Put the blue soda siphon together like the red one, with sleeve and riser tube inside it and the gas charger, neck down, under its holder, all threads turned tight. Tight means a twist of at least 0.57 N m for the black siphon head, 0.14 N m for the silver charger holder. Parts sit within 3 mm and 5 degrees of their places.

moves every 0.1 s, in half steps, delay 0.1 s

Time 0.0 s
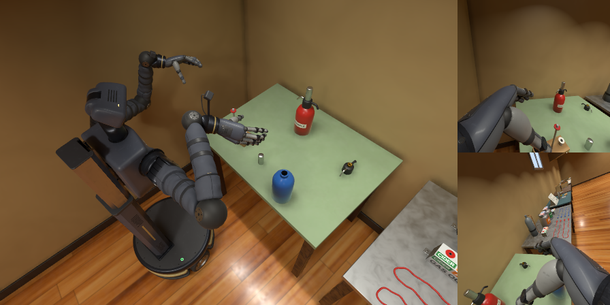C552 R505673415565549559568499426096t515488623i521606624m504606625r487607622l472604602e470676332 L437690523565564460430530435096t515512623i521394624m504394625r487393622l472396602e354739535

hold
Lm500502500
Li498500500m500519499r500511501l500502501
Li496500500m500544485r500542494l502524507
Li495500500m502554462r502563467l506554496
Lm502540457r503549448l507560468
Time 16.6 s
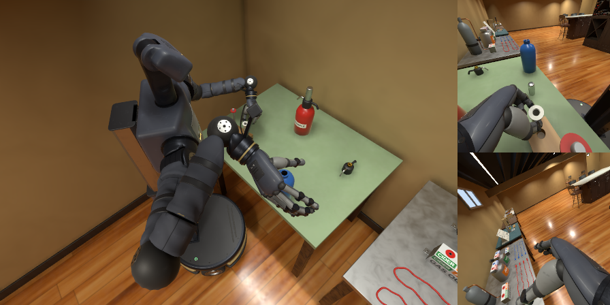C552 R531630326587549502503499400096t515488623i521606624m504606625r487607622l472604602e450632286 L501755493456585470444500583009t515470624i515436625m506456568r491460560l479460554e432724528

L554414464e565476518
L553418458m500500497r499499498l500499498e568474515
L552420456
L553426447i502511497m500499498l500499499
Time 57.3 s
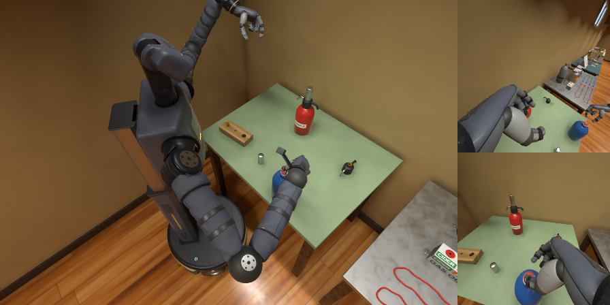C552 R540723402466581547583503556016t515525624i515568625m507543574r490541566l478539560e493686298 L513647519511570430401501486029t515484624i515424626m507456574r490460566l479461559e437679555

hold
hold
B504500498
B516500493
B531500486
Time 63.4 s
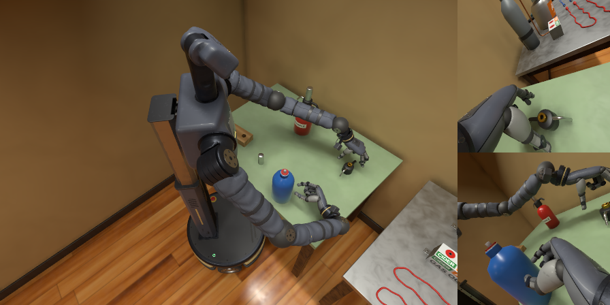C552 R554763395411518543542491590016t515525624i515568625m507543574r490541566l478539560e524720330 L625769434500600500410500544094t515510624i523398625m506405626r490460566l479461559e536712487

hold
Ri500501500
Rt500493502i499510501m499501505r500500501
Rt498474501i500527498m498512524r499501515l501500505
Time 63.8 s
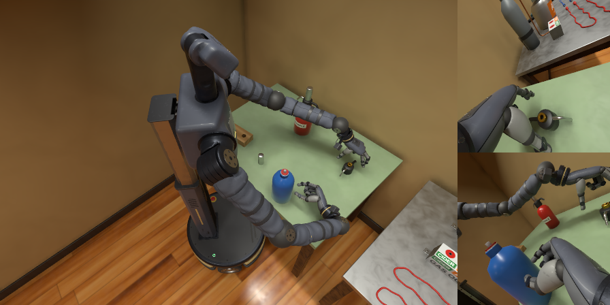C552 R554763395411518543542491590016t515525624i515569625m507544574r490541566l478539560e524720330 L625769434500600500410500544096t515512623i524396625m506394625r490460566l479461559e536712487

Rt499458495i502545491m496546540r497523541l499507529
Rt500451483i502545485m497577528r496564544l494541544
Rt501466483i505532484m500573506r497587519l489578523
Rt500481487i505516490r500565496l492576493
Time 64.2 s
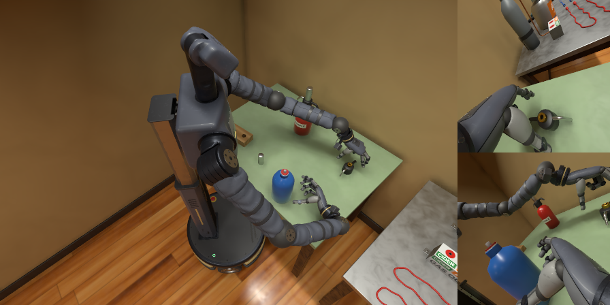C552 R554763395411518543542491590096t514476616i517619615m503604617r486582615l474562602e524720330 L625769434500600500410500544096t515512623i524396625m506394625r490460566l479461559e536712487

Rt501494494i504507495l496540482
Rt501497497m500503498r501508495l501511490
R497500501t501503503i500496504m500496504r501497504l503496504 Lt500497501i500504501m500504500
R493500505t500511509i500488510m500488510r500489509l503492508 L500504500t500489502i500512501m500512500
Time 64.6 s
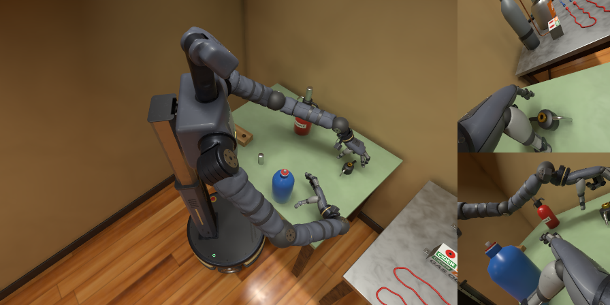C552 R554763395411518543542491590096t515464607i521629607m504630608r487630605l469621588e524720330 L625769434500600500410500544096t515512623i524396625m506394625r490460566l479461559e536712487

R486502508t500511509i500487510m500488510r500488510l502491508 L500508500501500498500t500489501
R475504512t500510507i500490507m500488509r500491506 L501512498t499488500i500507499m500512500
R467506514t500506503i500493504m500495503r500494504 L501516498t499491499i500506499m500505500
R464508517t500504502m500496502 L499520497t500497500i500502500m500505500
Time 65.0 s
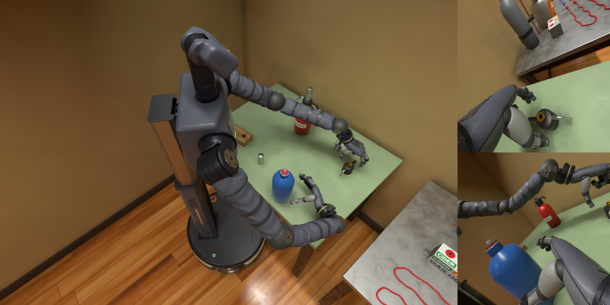C552 R551764397411518543542491590096t515477617i521616619m504616620r488617616l472611597e522721329 L625771434500600500410500544074t515498625i524409626m506408625r490460566l479461559e536712486

R461508517t500501501 L499524497t500499500i500499500m500501500
R462508520t500503501i500493503m500495502e481504485 L500526500t500494500i500501500m500503500
R463508518t500498498i500500501m500500501 L500528500t500498500
R464508517t500504501i500499501m500499501 L500530500t500495500m500503500
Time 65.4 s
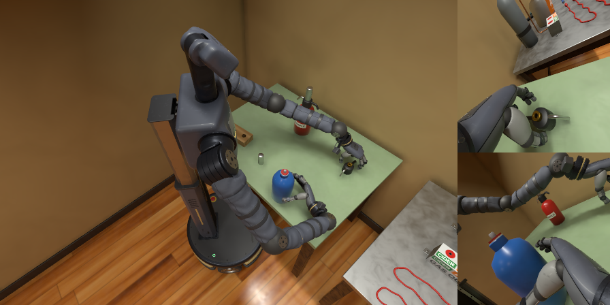C552 R543765401411518543542491590096t515481619i521610622m504612622r487614618l472611597e517723326 L625776434500600500410500544067t515493624i524411626m506411625r490460566l479461559e535713484

R466506516t500502501i500498501m500497502r500495503l500496503 L500530500t501488500i500506500m500508499r500500498l500500498
R475504512t500509505i500489504m500488503r500488504l500490507 L500524500t500496500i500504500m500505500r500500501l500500501
R485502508i500488503m500488502r500487503l500490507 L499516502t500497500i500504500m500505500r500500501l500500501
R491502504t500510503i500502499m500490501r500490501l500491505 Lt499497500i500504500m500505500
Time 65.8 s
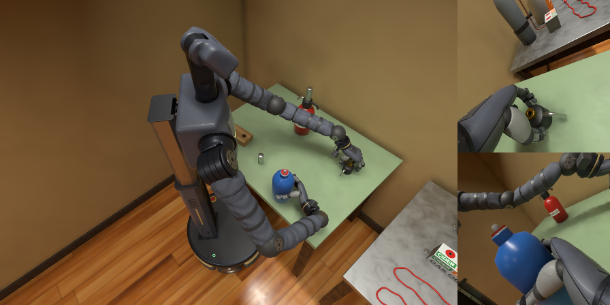C552 R537766404412518543542491590096t515485622i521606624m504605624r488606621l472605602e513724324 L625782434500600500410500544054t515486625i524416626m506418625r490460565l479461559e535714481

Rt500501500m500488501r500487500l500493503 L500502500t500497500i500504500
Rt500499500m500487501r500487500 Lt500497500i500504500m500505500
Rt499504501i499500500m500498500r500502500l500502499 Lt500502500i500505500m500505500
Rt500522504i500493502m500499500r500507500 Li500505500m500501500
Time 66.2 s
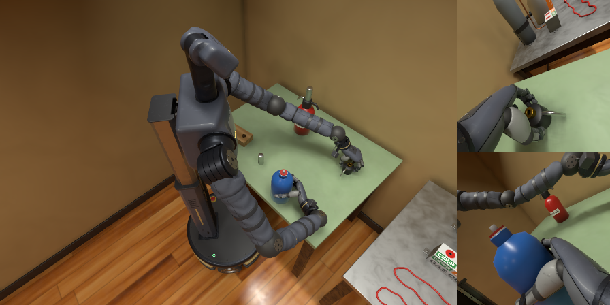C552 R536767404412518543542491590096t515483621i521609622m504595626r487595621l472596606e512724324 L625783434500600500410500544047t515484625i524421626m506423625r490460566l479461560e535714480

Rt500537505i500486504m500497500 Li500506500m500499500
Rt500532503i500487503m500490500r500499501 L500498500i500506500
Rt499530503i500484505m500481499r500494501l500498501 L500490500t501494499i500503499m500503499
Rt499530503i500482505l500496502 L497476501t501480497i499507498m500510498r500500498l500500498
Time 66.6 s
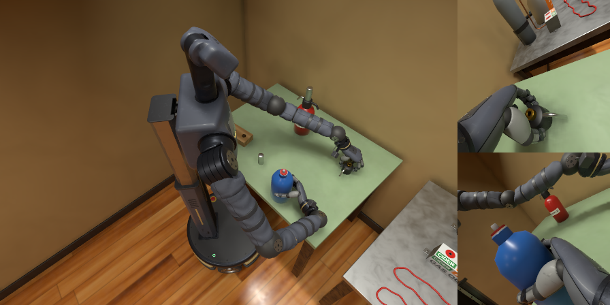C552 R536767404411517543542491590093t516494624i521605623m504600625r487600622l472599605e512724323 L625783434500600500410500544047t515487625i524426626m506423625r490460566l479461560e535714480

Rt499531503r500496501 L490454497500504500500t502469493i499513497m500514496r500500497
Rt500534503m500484499r500498500 L481434494500506500500t503468492i498516496m500514496l501500497
L469416490500508500500t503468492i498518496m500515496r500500497e495494552
L459408487500512500500r500500497l501499498
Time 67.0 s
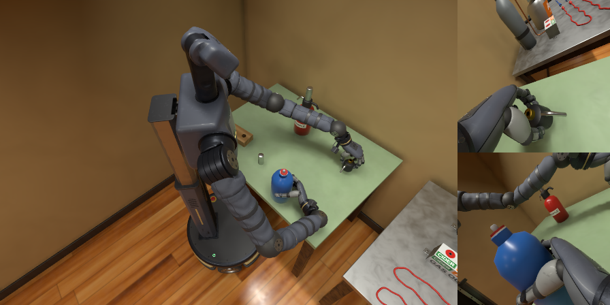C552 R536767404411517543542491590095t516492624i521606624m504598625r487599622l472596607e513724324 L622772433501600500411500546042t515483624i524426625m506426625r490460563l479461557e534714486

L454406484500514500500t503468491r500500497l500500498
L449408481499514502500r500500497l500500498
L445410479499512502500
L441414479499512502500r500499497l500499498
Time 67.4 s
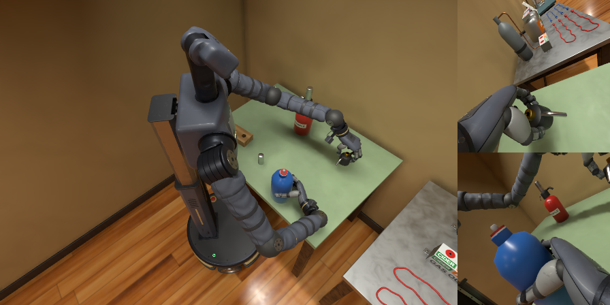C552 R536767404411517543542491590095t516492624i521606624m504598625r487599622l472596607e513724324 L612752430501600500416501555041t515483624i524426625m506427625r491460560l479460554e533712496

L435420478500514500500
L429424475500514500500
Rt499534503r501497501 L426430473501514503500m499515495r499499499l500499498
L420434470501514503500
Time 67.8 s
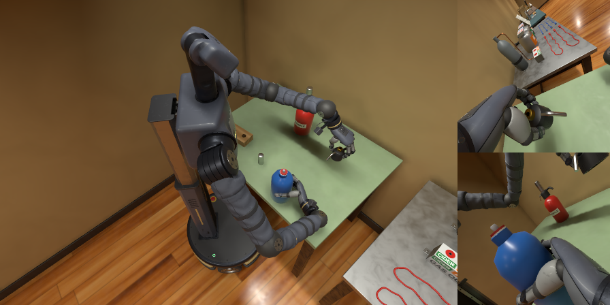C552 R536767404411517543542491590095t516492624i521606624m504598625r487599622l472596607e513724324 L598736425501600500422501562041t515483624i524426625m506427625r491459557l479459553e533711501

R498500499 L417442468499514502500e505490507
L413450468500514500500r500499499
Rr500498500 L406460467500514500500
L404468463499514502500
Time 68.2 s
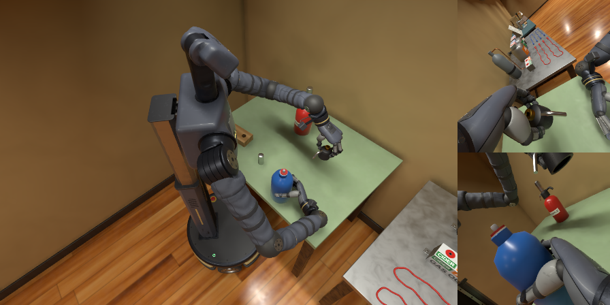C552 R536767404411517543542491590095t516492624i521606624m504598625r488599622l472596607e513724324 L580725418501600500428501570041t515483624i524426625m505427625r490458556l478459551e533709503

L404478463501512503500
L403486465501512503500
L401494464499514502500
L401502464500514500500
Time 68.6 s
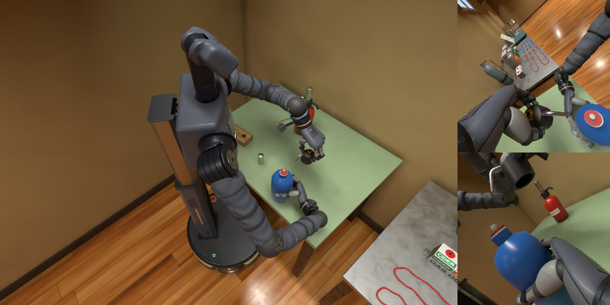C552 R536767404411517543542491590095t516492624i521606624m504598625r488599622l472596607e512724324 L560721411501600500435500576041t515483624i524426625m505427625r490458556l478458551e533711500

L406510467500512500500
L414516469500512500500
L434514475499510502500
L456510485499506502500
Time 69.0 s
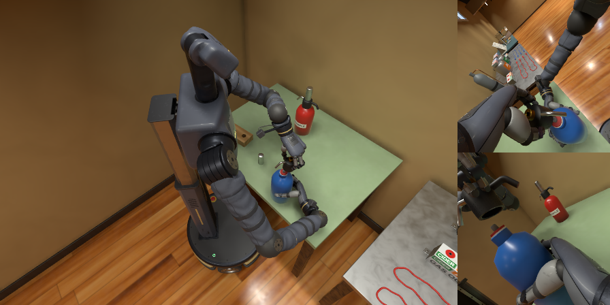C552 R536767404411517543542491590095t515492624i521606624m504598625r488599622l472596607e513724324 L541723404501600500442501582041t515483624i524426625m505427625r490458556l478458551e531715494

L479506493
hold
hold
hold
L499500502505500496500
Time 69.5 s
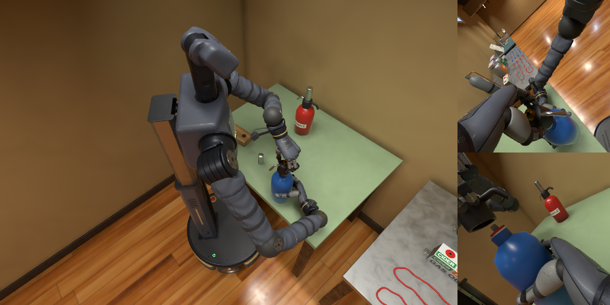C552 R536767404411517543542491590095t515492624i521606624m504598625r488599622l472596607e513724324 L537724403500600499444501583041t515483624i524426625m505427625r490458556l478458551e530717492

L498500504506500489500
L496502503509502484500
L496508503510500482500
L499514502508500486500
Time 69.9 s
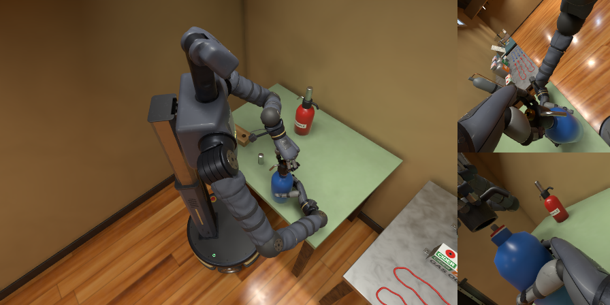C552 R536767404411517543542491590095t515492624i521606624m504598625r488599622l472596607e513724324 L537725403507600503444501583041t515483624i524426625m505427625r490458556l478458551e531716491

L499518502
Rt499533503i499482504l501499501 L499520502
L497522501500500500500
L500524500
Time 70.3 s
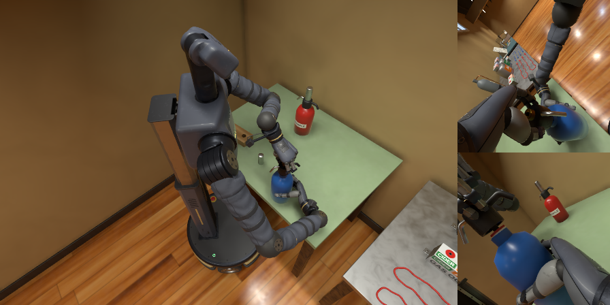C552 R536767404411517543542491590095t515492624i521605624m504598625r488599622l472596607e513724324 L537728404513599507444502583041t515483624i524426625m505427625r490458556l478458551e531717491

L500522500
L500516500
L498510499500508500500
L500506500507546504500
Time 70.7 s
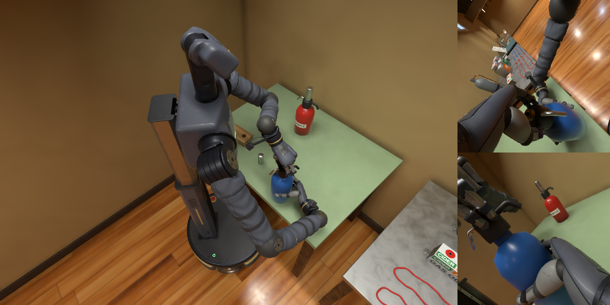C552 R536767404411517543542491590095t516492624i520605624m504598625r487599622l472595607e512724324 L537733404513599507444502583041t515483624i524426625m505427625r490458556l478458551e529718493

Ri500484504r500497500l499499500 L500504500513586505500
L500504500516606509500
L500504500515612510500t499467491m501513496r500499500
L500504500515614510500
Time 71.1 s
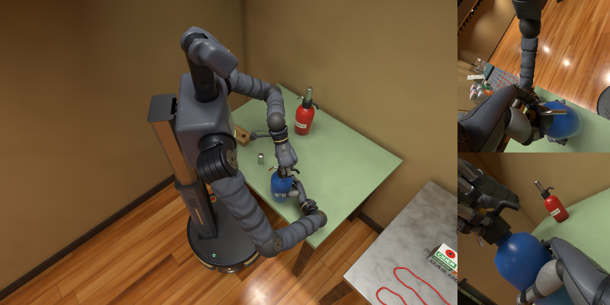C552 R536767404412517543542491590095t516492624i520605624m504598625r487598622l472595607e512724324 L536733404514599507492494599041t518484625i523427625m505429624r490458556l478458551e534710499

L500504500516606509500t498474494i499513498m501509498
L502504501513566505500t499491499i500504500m500503500
L501504503508526502500t500500499i500499500m499499500r500501500
L501504503504504500500t500501500i500497500m499498501
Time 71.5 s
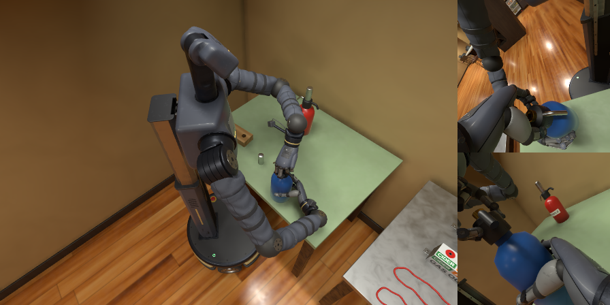C552 R536766405412517544542490590095t516492624i520605624m504598625r487599622l472595607e512724324 L536733403513599505557488582042t518485625i524427625m506429623r490457556l478458551e542700495

L501502503t499502500i500496500m500496501
L501498503498498504500t500503500i500496500m500496500
L501496503491500509500t498509499i500488500m501487500r500501502l500500503
Rt497533503r500497501 L503494504484500516500t498515499i500481500m501476500r500501506l500501503
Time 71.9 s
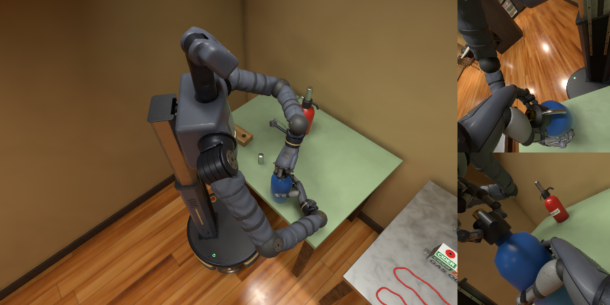C552 R536767404412517543542491590095t516491624i520605624m504598626r487598622l472595607e512724324 L537734403512599506558488581050t518488625i524422625m505424624r490458556l478458551e541700495

L503492504480500521500t497513500i500486500m501483501r500501506l501502506
L503492504477500522500t498507500r500501503
L503492504476500523500m500500501r500500502l500500503
L503492504476500523500m500501500r500500502l500500502
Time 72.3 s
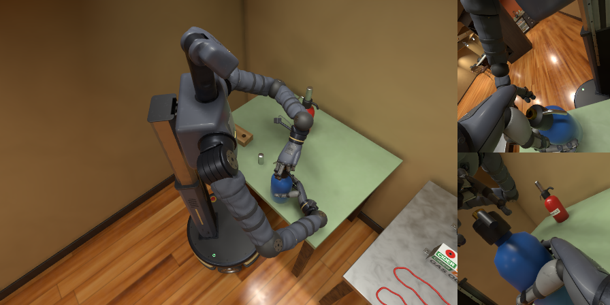C552 R536767404412517543542491590095t516491624i520605624m504598626r487598622l472595607e512724324 L536732403498600492558508581083t516502624i524405625m506404625r490460562l479461557e537705499

L503492504477500522500
L504494502481500517500r500500502
L502496501486500513500r500500502l500500501
L500498500492500507500
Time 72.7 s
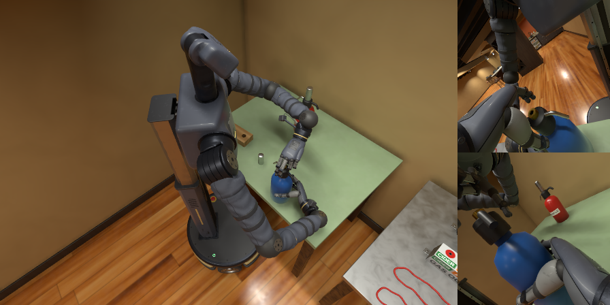C552 R536767404412518543542491590095t515491624i520605624m504598626r487598622l472595607e512724324 L536730404483596476555530578082t515502624i524405625m506405625r490460564l479461559e532710503

hold
hold
L510502490
L520502477502498501500
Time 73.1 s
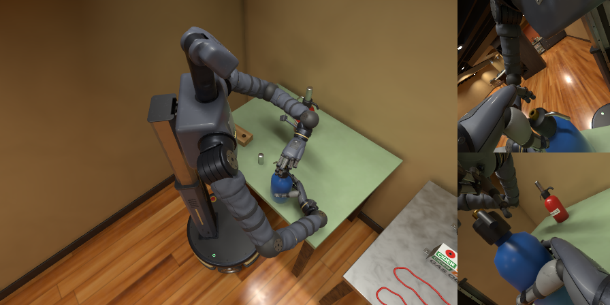C552 R536767404412518543542491590095t515491624i520605624m504598626r487598622l472595607e512724324 L536730403480594472554534577082t515502624i524405625m506405625r490460566l479460559e531712503

L524502456502496501500
L520500443500494500500
L506500435500492500500
Rt497533503i501485504r500498500 L489500437500492500500
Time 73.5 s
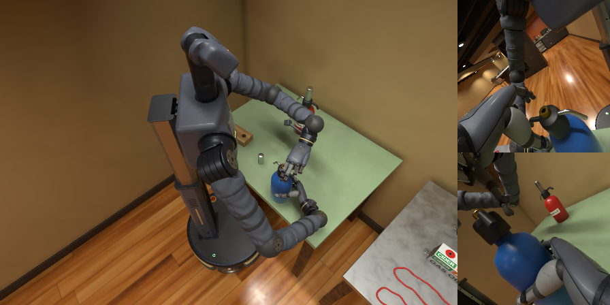C552 R536767404411517543542491590095t515491624i520605624m504598626r487598622l472595607e512724324 L541730395480594472552534578082t515502624i524405625m506405625r490460566l479460559e534711495

L469500444498492499500
L453500456499492497500
L441500475500492500500t500498500
L435500490500492500500t500496501
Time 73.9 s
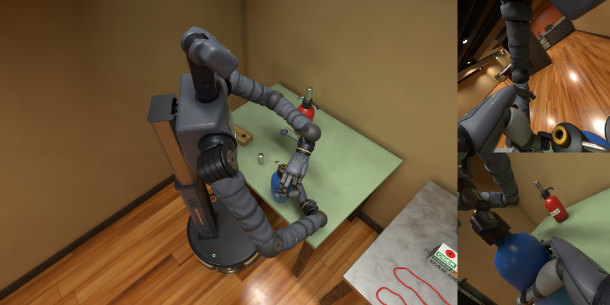C552 R536766404412517543542491590096t515491624i521606624m504598626r487598622l472595607e512724324 L536731383483594471548534581085t515505624i524405625m506405625r490460566l479460559e535713488

L439500512500492500500t501495501
L444500531500492500500t502495501
L458500548499494502500t504495501
L473500558499494502500e476502564
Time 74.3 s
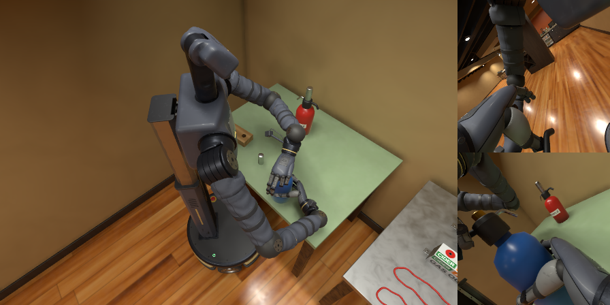C552 R536766404412518543542491590096t515491624i522606624m504598626r487598622l472595607e512724323 L523731385484594471543533584082t512502624i524405625m506405625r490460566l479460559e531716492

L495502563500492500500t505499501e478494570
L513502564500492500500t505502500
L535502558500492500500
L550502546500492500500t503505499
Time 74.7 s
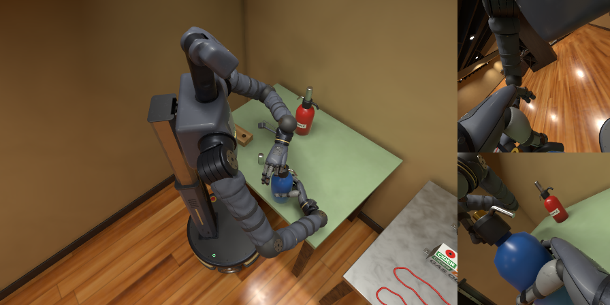C552 R536766404412518543543492590096t516491624i521606624m504598626r487598622l472595607e512724323 L521730397486594469539534586076t515496625i524405625m506405625r490460566l479460559e527715506

L563502527500492500500t502507499
L568502510500492500500t500508499
L568502487500492500500t498507499
L564500471500494500500t496506499
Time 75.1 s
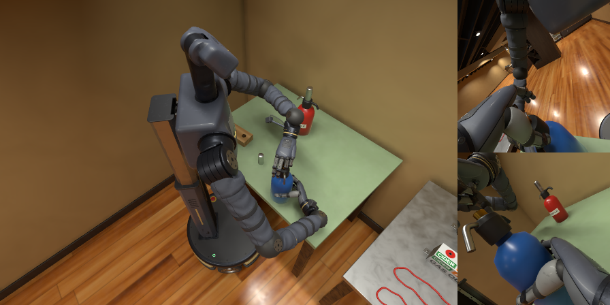C552 R536767404412517543543492590096t516491624i521606624m504598626r487598622l472595607e512724323 L533731403488594468534534588080t520500625i524405625m506405625r490460566l479460559e526713511

L550500454500494500500t494504499
L534500441500492500500t494503499
L513500434501492498500t493500499
L493500433499494497500t493498500
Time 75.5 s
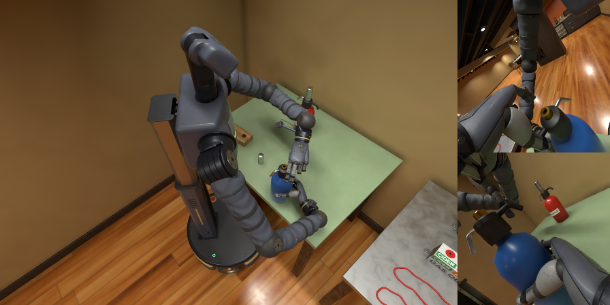C552 R536766404412517543543491590096t515491624i521606624m505598626r487598622l472595607e512724323 L543731395489594468529534590087t518506624i524405625m506405625r490460566l479460559e531712502

L473500440498494499500t494496500
L458500452500492500500t496495501
L444500469500492500500t498494501
L437498486498494499500t500494501
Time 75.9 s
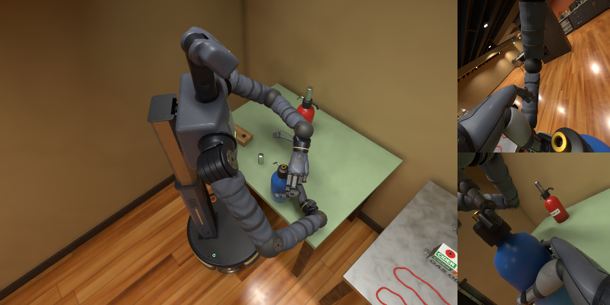C552 R536766404412517543542491590096t515491624i521606624m505598626r487598622l472595607e512724324 L539731383491594468524533591086t512506623i524405625m506405625r490460566l479460559e533714493

L435500506500494500500t503493501
L441500525500492500500t505494502
Rt498532503i498484504r501497501l499498501 L453500545500492500500t506495502
L468502558500492500500t507497501
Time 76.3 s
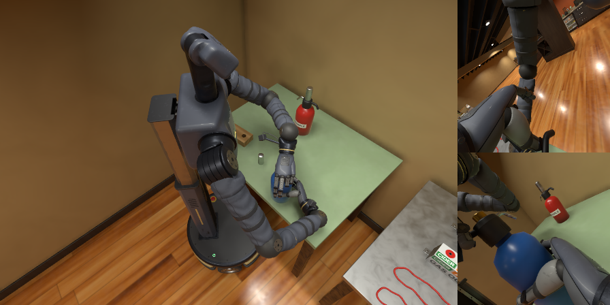C552 R536766404412518543542491590096t515491624i522606624m504598626r487599622l472595607e512724323 L527731383493594467520534592081t510501624i524405625m506405625r490460566l479460559e529717495

L490502565500492500500t507500500
L508502566501492503500t506503500
Rr500499500 L529502559502494501500t504506500
L547502551500494500500t502507499
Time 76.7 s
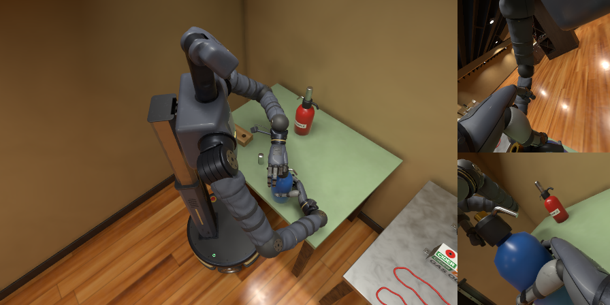C552 R536766404412518543543491590096t516491624i520606624m504598626r488598622l471595607e512724323 L524731395495594466514534593075t516495625i524405625m506405625r490460566l479460559e523717509

L561502533500492500500t500507499
L568502517500492500500t499507498
L569502494500492500500t497507499
L565500476500494500500t495506499
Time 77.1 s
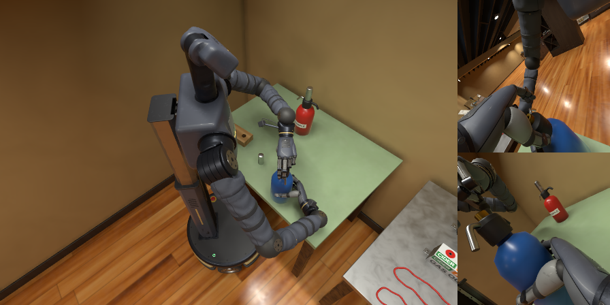C552 R536766404412518543543492590096t516491624i520606624m504598626r488599622l471595607e512724323 L535731403496594466509534594080t520500625i524405625m506405625r490460566l479460559e522714515

L552500458500494500500t494504499
L539500446501494498500t494501499
L518500437501492498500t493499500
L500500434498492499500t494497500
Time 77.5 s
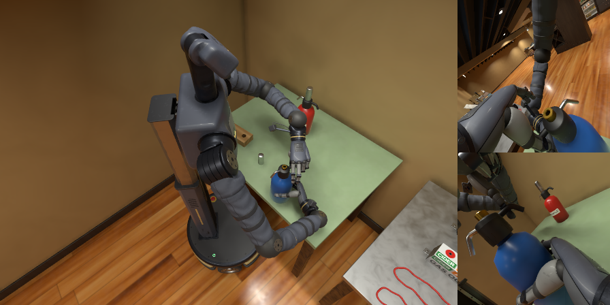C552 R536766404412517543542491590096t516491624i520606624m504598626r488599622l471595607e512724323 L546732395498594467505533594087t518507623i524405625m506405625r490460566l479460559e528713507

L479500438498494499500t495495501
L462500448500494500500t497493501
L447500464500492500500t499493501
L437500482500492500500t501492501
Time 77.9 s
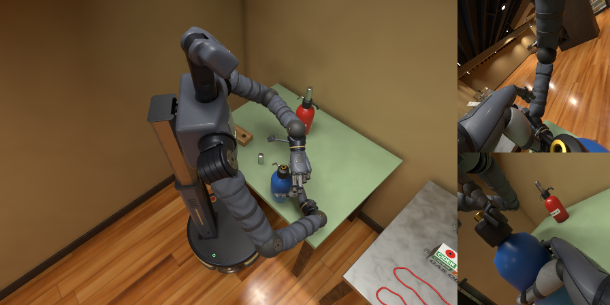C552 R536766404412517543542491590096t515491624i520606624m504598626r488599622l471595607e512724324 L543732383500594466500534594087t511507623i524405625m506405625r490460566l479460559e530716496

L435500503500492500500t503493501
L438500521500492500500t505495501
L448502540500494500500t506497501
L461502554500494500500t507500501
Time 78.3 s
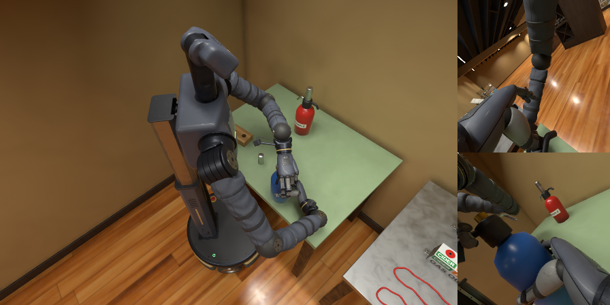C552 R536766404412518543542491590095t515491624i521606624m504598626r488599622l471595607e512724323 L531732382502594466494534594079t510499624i524405625m506405625r490460566l479460559e525722496

L482502566500492500500t507502501
L502502567500492500500t506504500
Rt496531503i500483504m501484499r499498500l501498501 L525504564502492501500t504506500
L541502554502492501500t502507499
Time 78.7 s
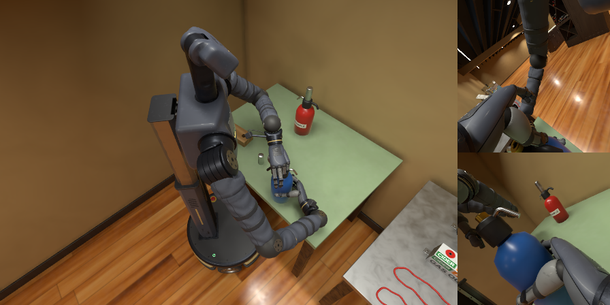C552 R536766404412518543542491590095t516491624i520606624m504598626r488599622l471595607e512724323 L527732394504594466490534593076t517495625i524405625m506405625r490460566l479460559e518722508

L556502540500492500500t500508499
L565500522500492500500t497507499
Ri501486504r500497500 L570500502500494500500t496506499
L568500484500494500500t494505499
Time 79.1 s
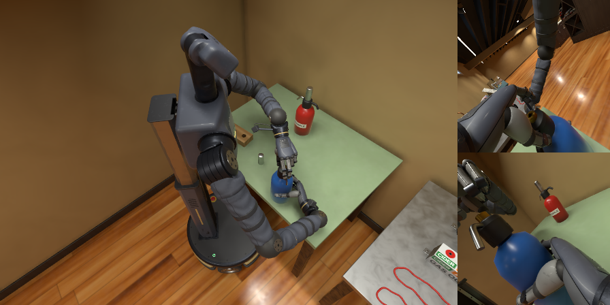C552 R536767404412518543543492590095t515491624i520605624m504598626r487599622l472595607e512724323 L537732403506594467484533593081t521501625i524405625m506405625r490460566l479460559e517717516

L552500476500494500500t493503499
L531500476t493500499
L508502489504498500500t494497500
Ri500482505 L490504501511500501500t495496500
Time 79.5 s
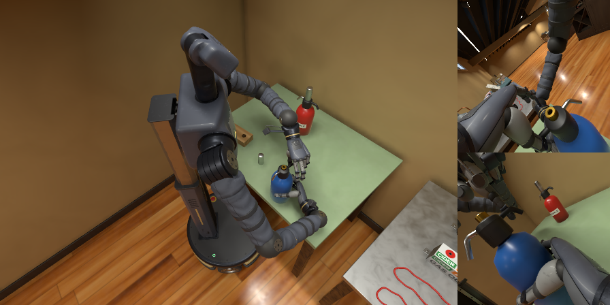C552 R536767404412517543543492590096t515491624i521607623m505598626r487598622l472595607e512724323 L548732399506594467480533592088t517507624i524405625m506405625r490460566l479460559e522716511

L475506512521500503500t496495500
L465508515528500506500t500497501i500504500m500505500
Ri500482505m500485499 L459508512532500508500t502499501i500505500
L459506509531502506500t503500501i500505500m500505500
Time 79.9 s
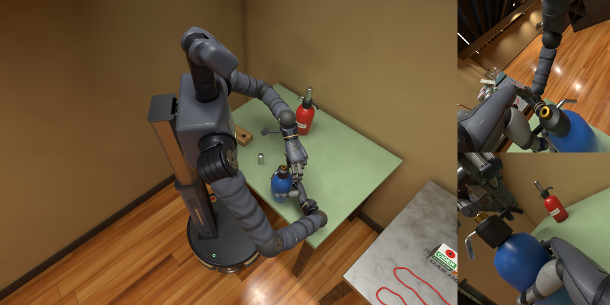C552 R536766404411517543542492590096t515490624i521609623m505597626r487598622l472595607e513724324 L544734401504598481479520596082t512503624i524406625m506406625r490460566l479460559e525715509

L468504505525502504500t502500500i500505500m500505500
L477504504519500503500t501501500i500505500m500505500
R498502499500500500500t498532504m500487499l501500500 L488502500i500505500m500505500
L496500500504500502500i500505500m500505500
